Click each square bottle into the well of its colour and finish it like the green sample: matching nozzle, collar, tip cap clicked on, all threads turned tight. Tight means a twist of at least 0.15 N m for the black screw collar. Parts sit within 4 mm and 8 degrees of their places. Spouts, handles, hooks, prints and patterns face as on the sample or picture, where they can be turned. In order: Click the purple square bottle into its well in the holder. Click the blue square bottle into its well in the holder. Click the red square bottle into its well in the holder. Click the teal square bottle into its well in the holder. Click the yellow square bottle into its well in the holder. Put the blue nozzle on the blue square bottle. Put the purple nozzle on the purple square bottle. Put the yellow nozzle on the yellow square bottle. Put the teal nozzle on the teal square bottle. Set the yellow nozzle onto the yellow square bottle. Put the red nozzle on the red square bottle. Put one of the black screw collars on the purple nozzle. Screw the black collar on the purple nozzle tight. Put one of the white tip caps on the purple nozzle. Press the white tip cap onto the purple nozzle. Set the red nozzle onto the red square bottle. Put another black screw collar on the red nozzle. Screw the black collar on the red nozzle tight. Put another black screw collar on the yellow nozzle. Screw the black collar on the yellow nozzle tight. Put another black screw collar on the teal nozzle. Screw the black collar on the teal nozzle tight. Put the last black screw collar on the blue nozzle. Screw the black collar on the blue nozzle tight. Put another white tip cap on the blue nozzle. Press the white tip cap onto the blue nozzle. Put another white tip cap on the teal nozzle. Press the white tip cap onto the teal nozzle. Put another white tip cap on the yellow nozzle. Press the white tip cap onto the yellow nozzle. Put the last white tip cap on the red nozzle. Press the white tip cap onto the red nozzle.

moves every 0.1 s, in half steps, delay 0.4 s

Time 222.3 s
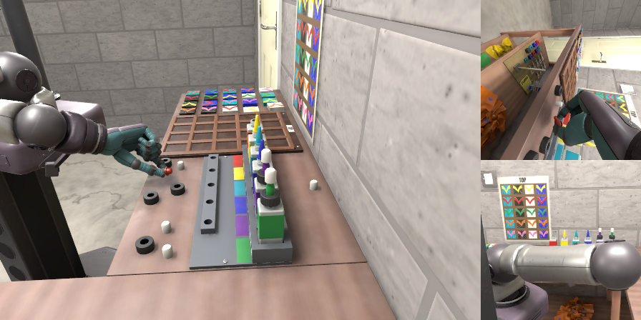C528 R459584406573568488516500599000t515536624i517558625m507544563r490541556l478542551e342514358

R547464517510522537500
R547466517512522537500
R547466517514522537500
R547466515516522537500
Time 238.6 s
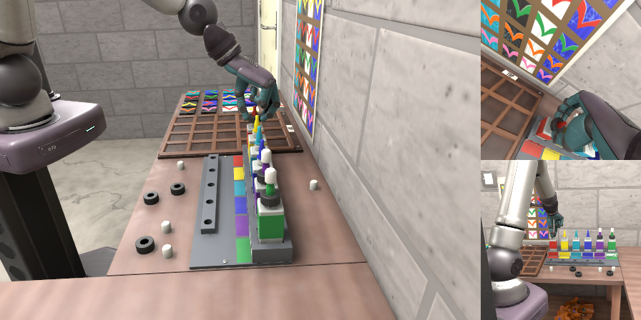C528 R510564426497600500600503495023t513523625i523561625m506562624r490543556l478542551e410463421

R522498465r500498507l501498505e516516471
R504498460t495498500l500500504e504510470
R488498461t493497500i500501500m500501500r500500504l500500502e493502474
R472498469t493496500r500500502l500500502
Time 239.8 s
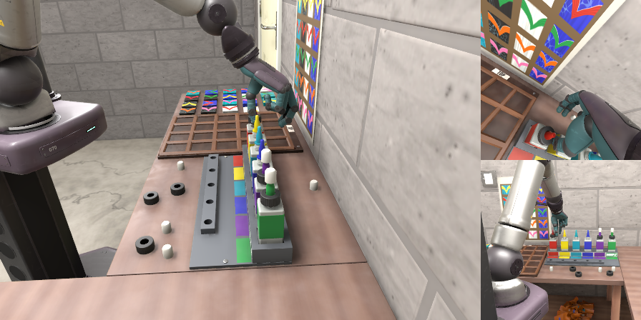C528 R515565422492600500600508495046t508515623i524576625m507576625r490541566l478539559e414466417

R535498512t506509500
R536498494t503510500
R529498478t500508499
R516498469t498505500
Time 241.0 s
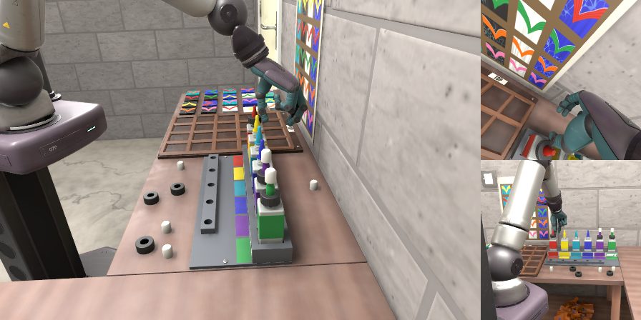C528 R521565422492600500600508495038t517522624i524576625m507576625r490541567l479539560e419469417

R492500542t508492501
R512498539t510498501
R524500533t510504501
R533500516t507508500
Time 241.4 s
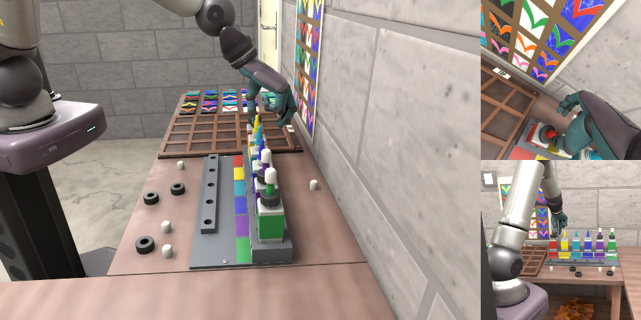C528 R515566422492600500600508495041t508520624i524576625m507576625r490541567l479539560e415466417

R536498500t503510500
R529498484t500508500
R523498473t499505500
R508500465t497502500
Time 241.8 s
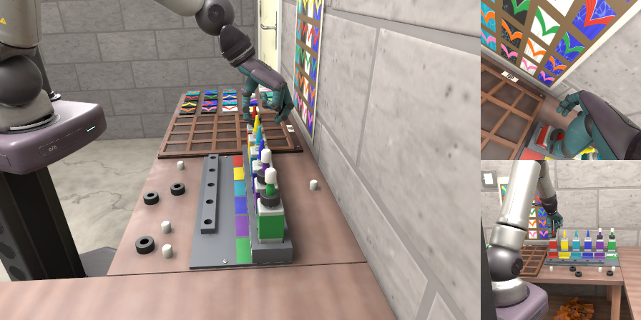C528 R515566428492600500600508495053t516507625i524576625m507576625r490541567l479539560e416466420

R496500464t496500499
R478500469t496499500
R469500478t497497500
R461500490
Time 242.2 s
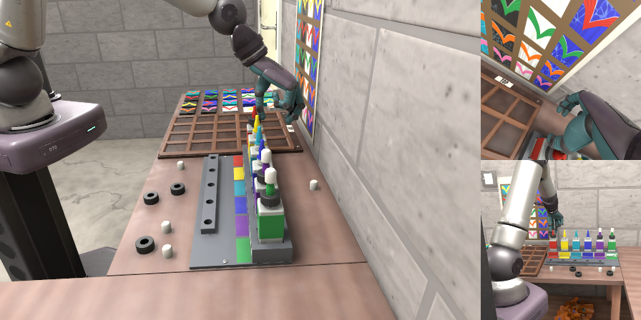C528 R521566427492600500600508495043t519518625i524576625m507576625r490541567l479539560e420469419

R458500504t498492500
R463500520t501491501
R470500530500500498500t503490501
R464498530493500488500t506492501
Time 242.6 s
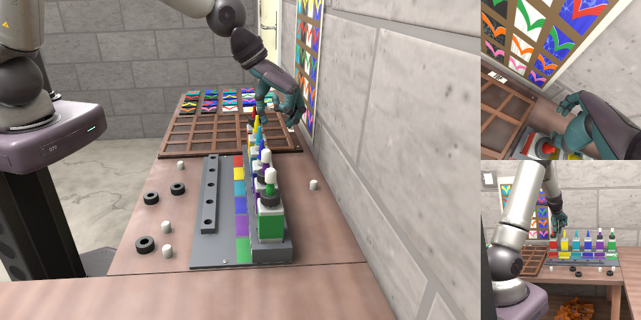C528 R519566421492600500600508495038t514523624i524576625m507576625r490541567l479539560e418468416

R457494520487500477500t508497501
R463492512489500479500t507501500
R476494503493500486500t502504500
Rt499505500
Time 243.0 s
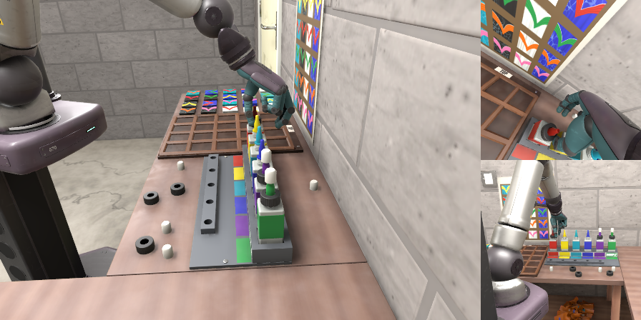C528 R514566423492600500600508495045t508515624i524576625m507576625r490541567l479539560e415466418

hold
hold
hold
hold
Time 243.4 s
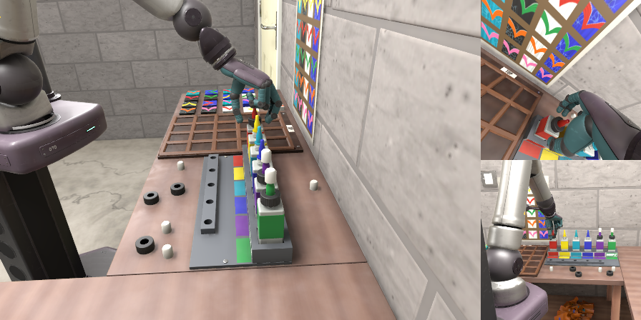C528 R509565426503600494600496495047t517514625i524576625m507576625r490541567l479539560e408462426

R523500509504500506500
R543500520507500514500
R555502521511500517500
R547502517511500517500
R540500502509500512500t500506499
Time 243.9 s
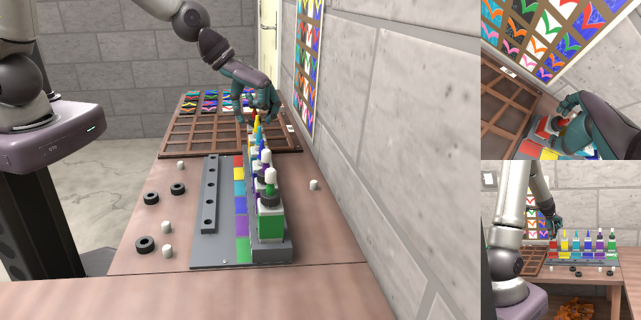C528 R509566426504600494600496495044t515517625i524576625m507576625r490541567l479539560e408462426

R535500490t498508499
R527500476t498508499
R518498469t497505499
R502498464t497503500
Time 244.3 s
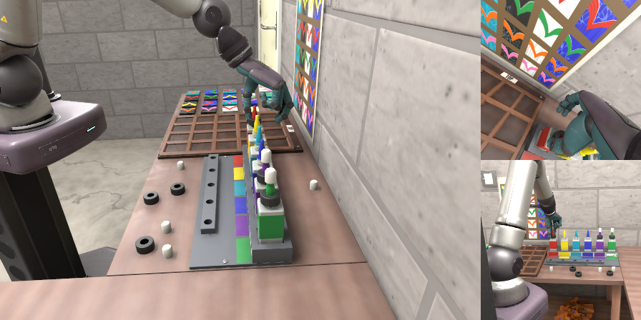C528 R516566429495600499600505495049t517511625i524576625m507576625r490541567l479539560e416466422

R490498465t497500500
R476500471t500497500
R469500482
R464500494t501494501
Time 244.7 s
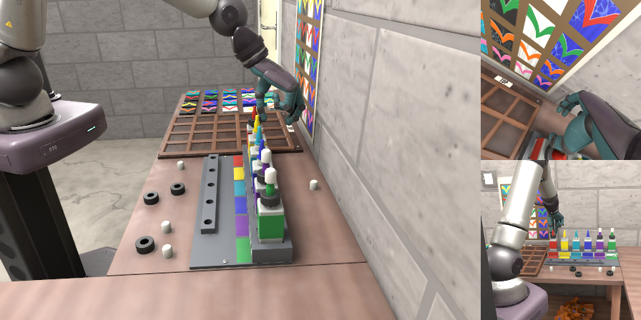C528 R522567426492600501600508495040t515521624i524576625m507576625r490541567l479539560e421470418

R462500508t501492501
R465500522t502491501
R472500530498500498500t505491501
R466498528491500486500t508493501
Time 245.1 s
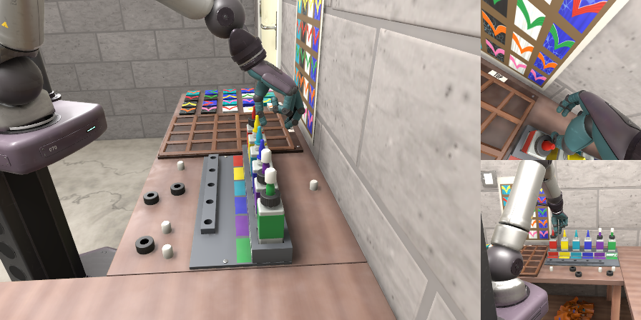C528 R519566421492600501600508495038t514523623i524576625m507576625r490541567l479539560e418469416

R459494520487500477500t509498501
R463492510489500477500t507501501
Rt500504500
Rt497504500
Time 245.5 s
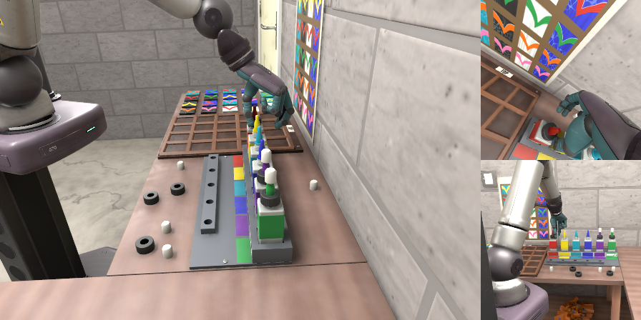C528 R514567423492600500600508495046t509515624i524576625m507576625r490541567l479539560e415466418

hold
hold
R496498500498488498500t499505499i500496500m500495500
R496498500498478496500
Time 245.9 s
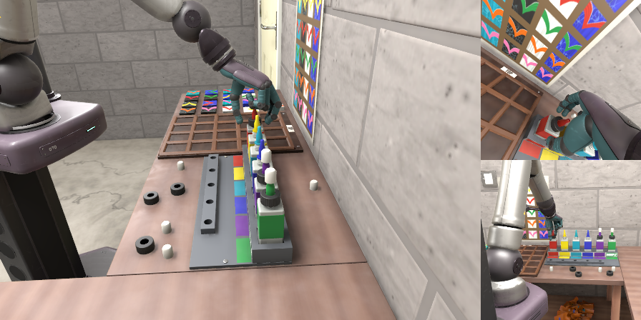C528 R509566426504600494600496495047t518514625i524576625m507576625r490541567l479539560e408462426

R496500498498470496500t500505500i500496500m500495500
R496500498498468494500t500504500i500496500m500495500
R496498498498466494500i500496500m500495500
R494498498498464494500t500504500i500496500m500495500
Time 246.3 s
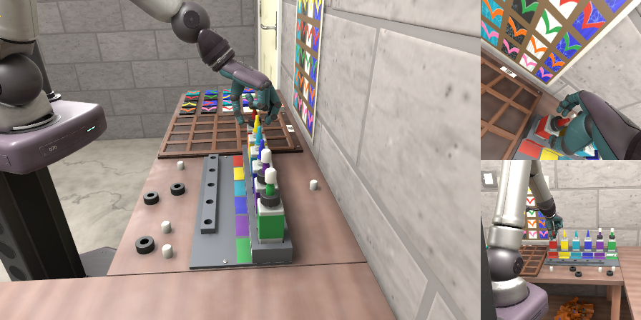C528 R509566426504600494600496497042t515517625i524575625m507575625r490541567l479539560e408462426

R496500498500450496500i500496500m500495500
R496500498500436498500t500504500i500496500m499500500
R496496496502440500500t500504500i500496500m500500499
R496492494502462498500t500504500i500501500
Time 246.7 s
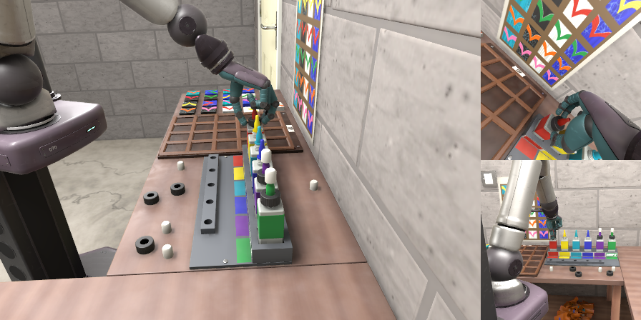C528 R508566425508599493599493515030t515523624i524569625m506568625r490541567l479539560e407463415

Rt500504500
R498496500500498500500t500503499i499497499m500498499r500500499
R498498502500504500500t500509497i499491498m500494498r500500497l500500498
R498498500500510500500t501514495i499489497m500491497
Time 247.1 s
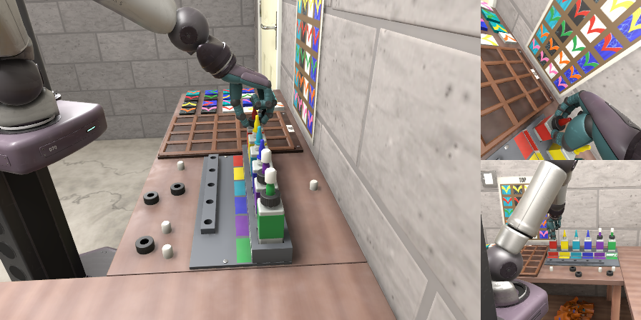C528 R508566425511599496587492549024t515528624i524566626m506567625r490541567l479539560e405475388

R498498502500518500500t501516495i499489497r500500497l501500497
R498498502500530500500t502518494i498489497m499491497r500500497
R498498502500540500500t503519494i498489497m499490497r500500497l501500498
R498498502500548500500t503516496i498491498m499492498r500500497l500500498
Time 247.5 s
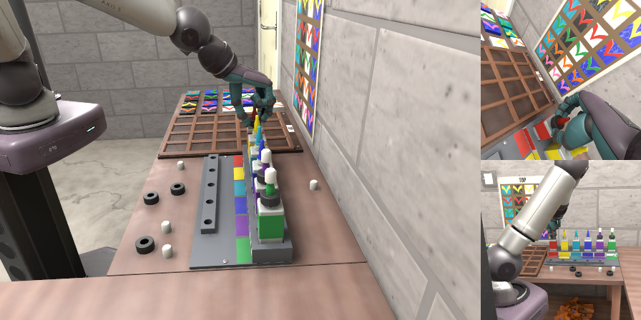C528 R508566425512599496585492551022t515529624i524567625m506567625r490541565l479539559e405475388

R498500500500550500500t503513497i499492498m500494498r500500497l500500498e507454630
R498500500500552500500t503514496l500500498e507462634
R498500500500552500500t503517495i499491497m500492497r500501497l500501498e509474632
R498498500498552500500t503519494i498489497m500491497l500501498e509482628
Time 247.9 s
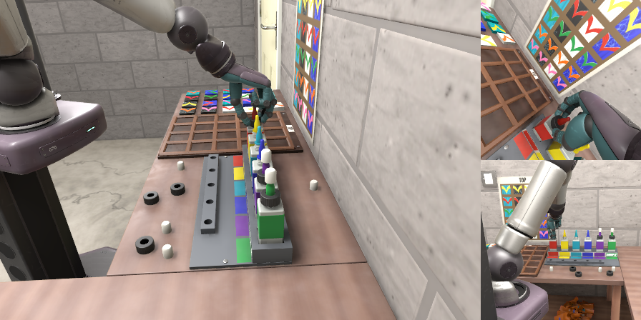C528 R508566425511599495592492538020t514530624i524565625m506566625r490540562l479539556e406469398

R498498500498554500500l500501498e508492616
R498498500498554498500r499501499
R500498500498558498500r499501499l500501499e511506588
R500498500498572500500
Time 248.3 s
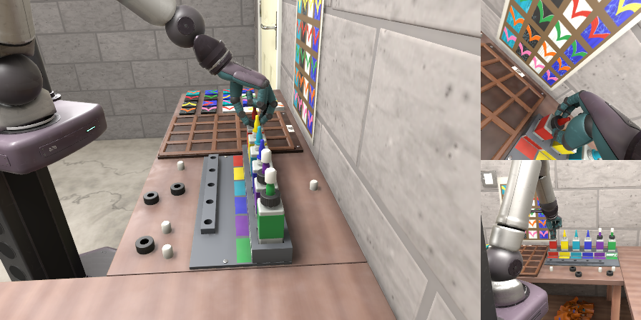C528 R508566425509599492599492509020t514530624i524565625m506566625r490541559l479540553e407462420

R502498500498590500500
R502498500498604500500
R502498500498610498500t503516495i499491497m500493497r500501499
R502498498498612500500t504519494i498490497m500492497
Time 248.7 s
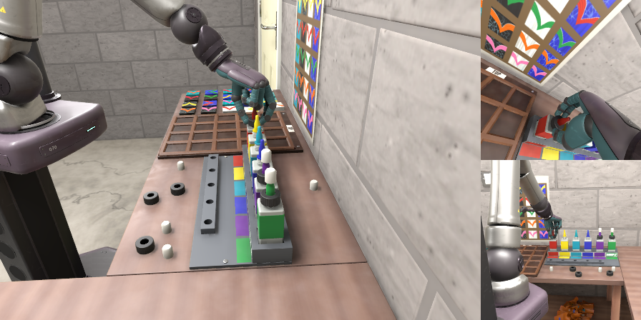C528 R508566426506599490597492477020t514530624i524565625m506566625r490542557l478541551e409461438

R500498498498608500500t506520493m499491496
R498498498498576500500
R496498498500540500500t511520494
hold
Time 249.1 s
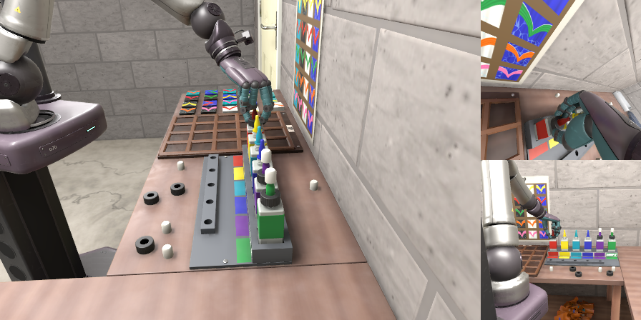C528 R509566426499599488564491423020t512529624i524564625m506566625r490543556l478542551e418468453

R498498498
Rt513520494
Rt510515496i498493498m500494498
Rt504505499i499497499m500498499
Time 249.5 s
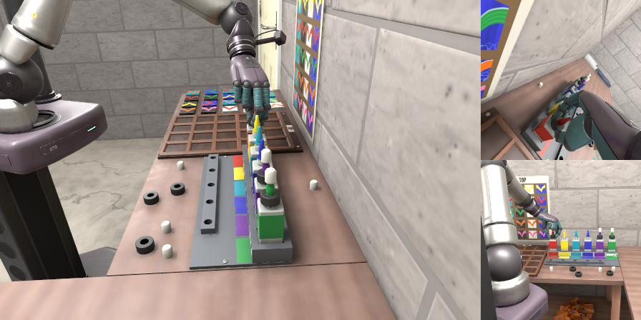C528 R509566426494599488528490405020t509530623i524564625m506565625r490543556l478542551e424473457

R498496498500500500500t500499500i500501500m500501500
Rt500497500i500503500m500503500
R498494498t501495500i500505500m500505500
R498486498506498498500t504488500i500511500m500511500r500498504l500498504
R496478496512494493500t505490500i500509500m500508500r500499504l500499503
R494470496518488491500t504494500r500498507l501498506
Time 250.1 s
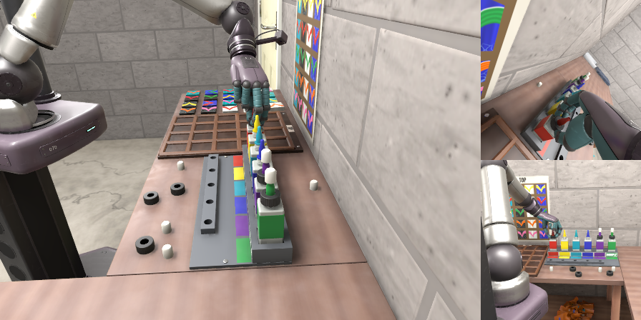C528 R509566426494599489528491404022t509529624i524565625m506566625r490543556l478542551e424473457

R494466496518484491500
R492460494514474495500r500500503l500500503
R489456491508464498500r500500502l500500502
R481456485504456498500t501501500r500500502
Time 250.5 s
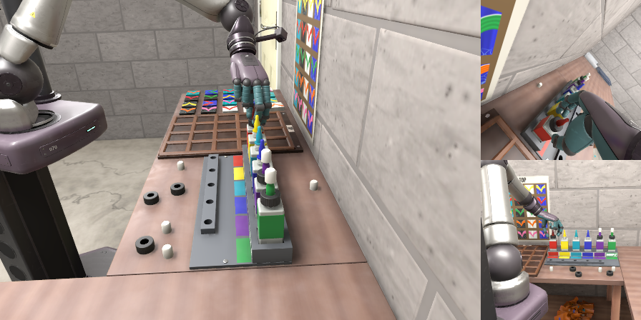C528 R509564426495599491529493405042t512518624i524575625m506576625r490541559l478540554e423472456

R471462480500452500500
R462474474500450500500r500500501l501500501
R458486470500452500500r500500501
R456500468500452500500
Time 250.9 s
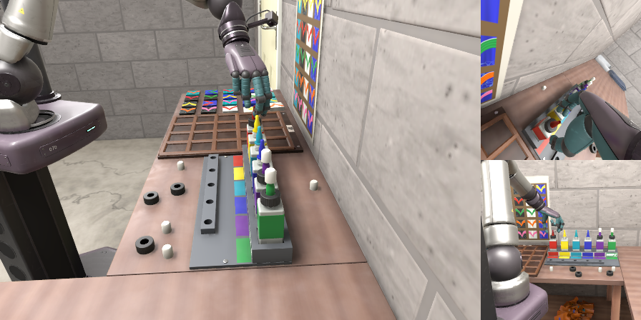C528 R508557425499600500545500411045t514517624i524577625m506576625r490540564l478539558e413464448

R456508470500452500500
R458516470500452500500
R460518470502452500500
R460522470502452500500
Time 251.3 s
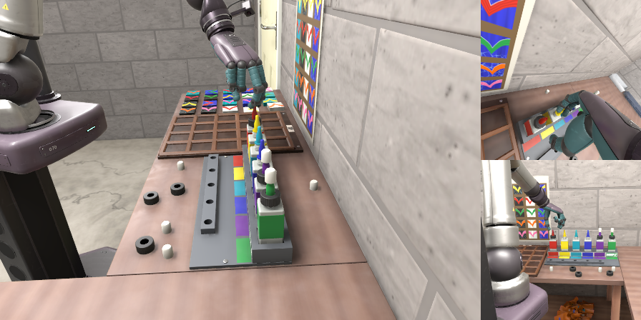C528 R503553421499600500566500425044t515517624i524577625m506576625r490540566l479539559e404460443

R460524470502452500500
R460526472500450500500
R460528472500450500500
R460528472500450500500e485500445
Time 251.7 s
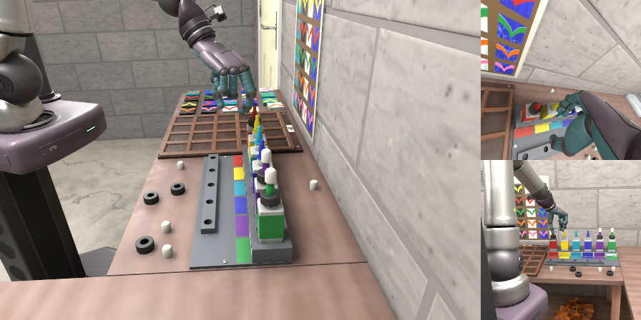C528 R496556416499600500585500447044t515517624i524577625m506576625r490540566l479539560e397457437

R462528472500452498500e487504441
R464530472500452498500e488508433
R464532474500452500500
R464530472500450500500
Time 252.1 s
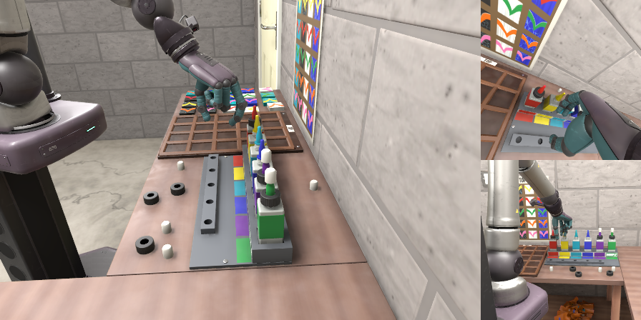C528 R490560412499600500596501473044t515517624i524577625m506576625r490540566l479539560e393456430

R464530474500450500500
R466530474500450498500
R467532476502450498500
R467532476502452498500
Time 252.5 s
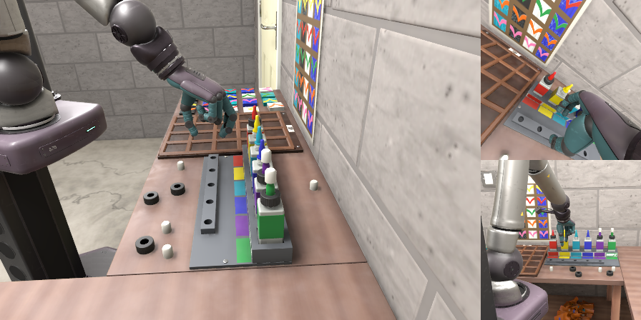C528 R483566407499600500600501505044t515517624i524577625m506576625r490540566l479539560e390458415

R467534476500452500500
R467536476500452500500
R467536476500450500500
R469536478500452500500
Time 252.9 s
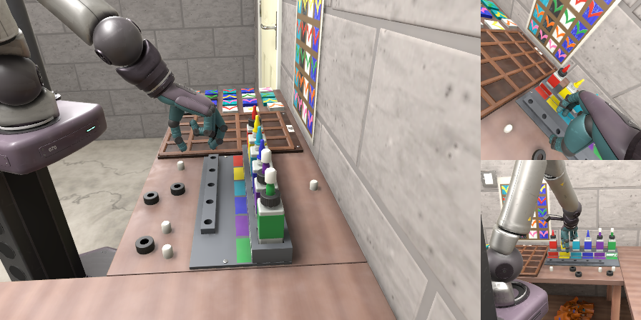C528 R478571403500600499595501530044t515517624i524577625m506576625r490540566l479539560e388461404

R469536478500452500500
R471538480500452500500
R473538481500454500500
R481526489500468500500
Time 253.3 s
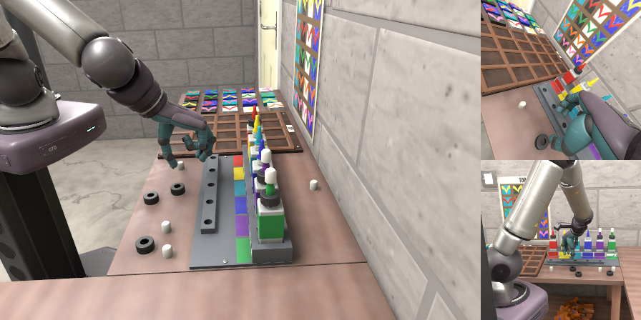C528 R472578399500600500580500559044t515517624i524577625m506576625r490540566l479539560e387468389

R490514495
R496502500
hold
hold
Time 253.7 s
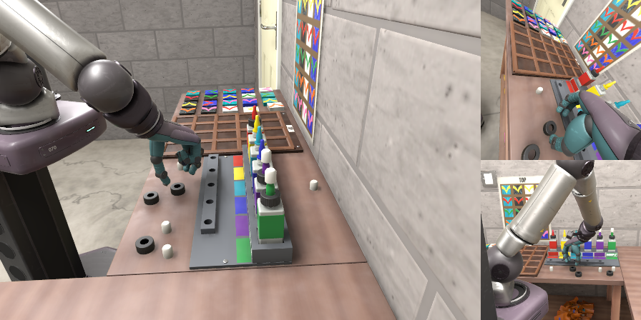C528 R468584396500600500563500577044t515517624i524577625m506576625r490540566l479539560e388474382

hold
R500512502t500504500i500495500m501496500
R502524502
R502526502i500495500m500496500
R502518500t500503500i500495500m500496500
